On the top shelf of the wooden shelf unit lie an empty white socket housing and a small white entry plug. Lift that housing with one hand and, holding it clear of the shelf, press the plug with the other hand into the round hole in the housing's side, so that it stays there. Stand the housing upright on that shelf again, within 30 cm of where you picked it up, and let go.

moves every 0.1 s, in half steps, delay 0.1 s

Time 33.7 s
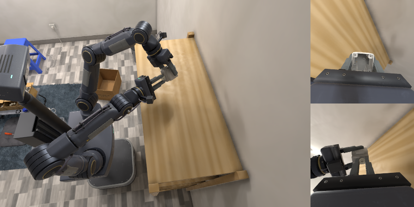C560 R508650367572516568514592464017e408640275 L519653377556580477562442447051e422649404

R500500503589520581500
R500500503592520584500
R500498503587520583500
R500498503587520583500
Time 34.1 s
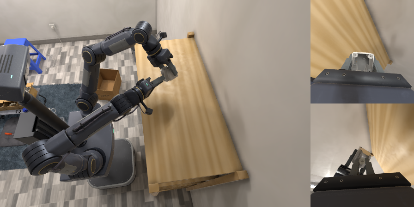C560 R508650367572515568462590520017e406640277 L519653377556580477562442447051e422649404

R501498504589520581500
R501498504590520583500
R501496501592520584500
R501496501590520583500e479502542
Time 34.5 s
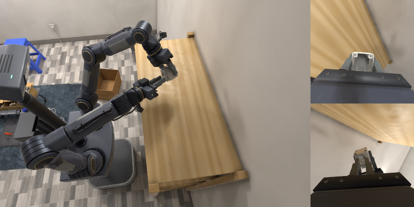C560 R508650368572515567431526568017e402640282 L519653377556580477562441448051e422649404

R501496501590520583500
R501496501589520581500
R503496500589520581500
R503496500590520583500
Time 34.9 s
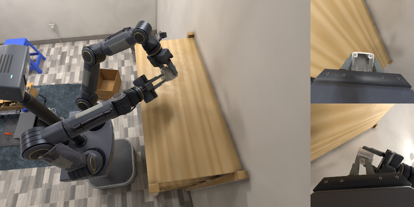C560 R508650368572516567458433561017e396641292 L519653377556580477562441448051e422649404

R503496500589520581500
R503496500589520581500
R504496499589520581500
R504498499592522584500
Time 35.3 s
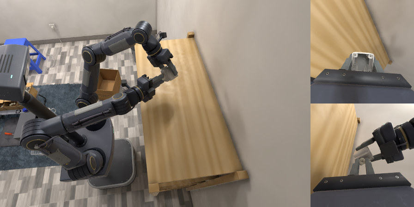C560 R508650368572516567508401515017e393642298 L519653377556580477562441448051e422649404

R504498499589522581500
R504498499589520581500
R503498497590520583500
R503498497590520583500
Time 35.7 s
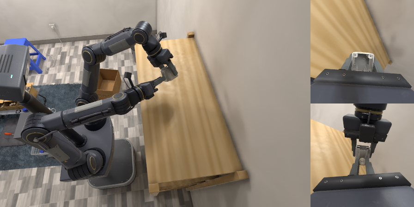C560 R508650368572516568559435453017e391644304 L519653377556580477562441448051e422649404

R501500499585520577500
R499500496553514549500
R496498493522506521500
R495498491
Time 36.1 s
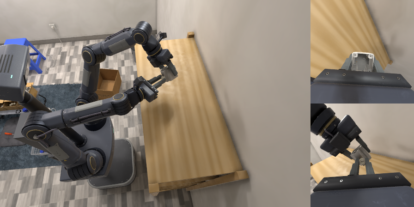C560 R508650368572516567568503427017e390644306 L519654376556580476562442447051e422649404

R493498490
R493498493
R495498494
hold
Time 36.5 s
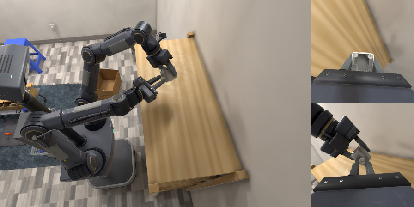C560 R507650367572516567568506426017e390644306 L518653375555580476561442447051e421649404

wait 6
R497498494500500500510
hold
hold
hold
R496498498484498485500
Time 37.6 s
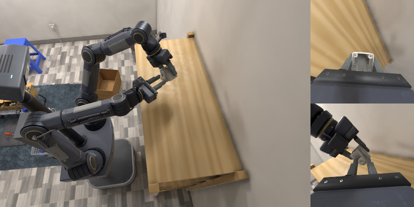C560 R507649366572516567568506426027e390644305 L518653376555580476561441447051e421649404

R496500498449490454500
R496498498423484429500
R497498497414482419500
R497498497411480419500
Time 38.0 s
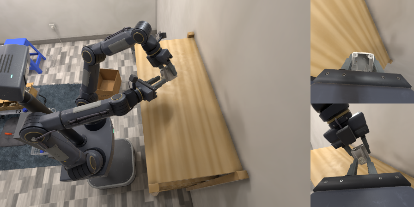C560 R507650366573516567567463436027e390644304 L518653376555580476561441447051e421649404

R497500500411480419500e509494481
R499498499414480419500
R497500497412480420500
R499498496412482420500
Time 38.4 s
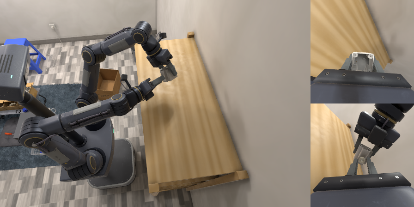C560 R507650367572516567530405490027e392642298 L518653376555580476561441447051e421649404

R496498498410480417500
R497498500411480419500
R497498497411480419500
R497498497413480417500
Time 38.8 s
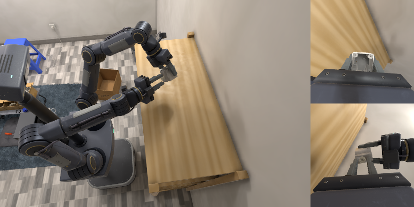C560 R507650366572516567471419551027e395641291 L518653376555580476561441447051e421649404

R496500498413480417500
R497500500411482419500
R497498500412482420500
R497498500411480419500
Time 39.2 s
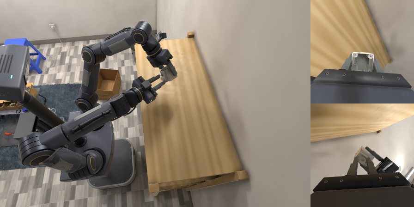C560 R507650366573516567433494574027e399640283 L518653376555580476561441447051e421649404

R497498497412480420500
R497498497413480417500
R496498498414482419500
R497500500411482419500
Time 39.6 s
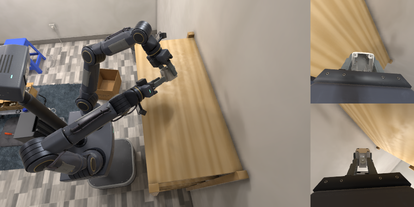C560 R507649366572516567446573541027e403640278 L518653376555580476561441447051e421649404

R497498500411482419500
R499498499411480419500
R497498497411480419500
R497498497414480419500
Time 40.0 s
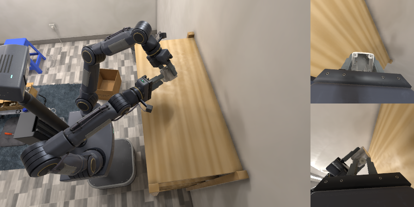C560 R507650367573516567500597477027e406640275 L518653376555580476561441447051e421649404

R496500498414480419500
R497500500411482419500
R497498500412482420500
R497498500427484434485
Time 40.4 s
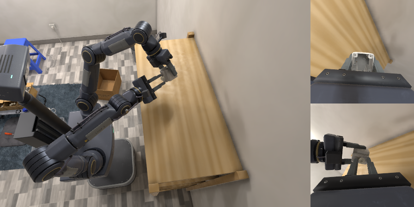C560 R507650366573516567553549431027e409640272 L518653376555580476561441447051e421649404

R497498497463492466500
hold
hold
hold
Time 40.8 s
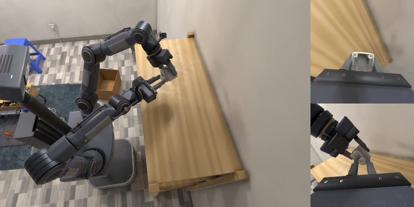C560 R507649367573516567567505426018e410641271 L518653376555580476561441447051e421649404

hold
R499500499518504516500
R499500499551512546500
R499500499579518571500
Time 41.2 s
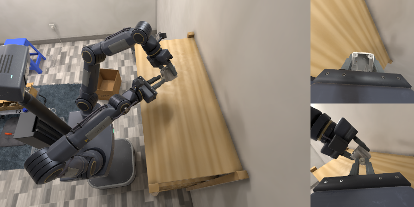C560 R507649367572516567565518426018e410641271 L518653376555580476562441447051e421649404

R496498498588520580500
R496498498588518580500
R497498500588518580500
R499500499586520581500
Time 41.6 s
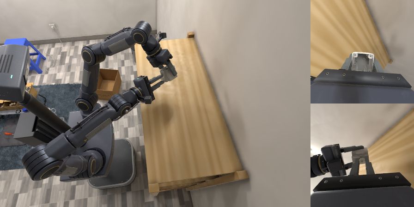C560 R507650367572515567516591462018e407640274 L518653376555580476561441447051e421649404

R499498499587520583500
R497498500589520581500
R497498500589520581500
R497498500589520581500
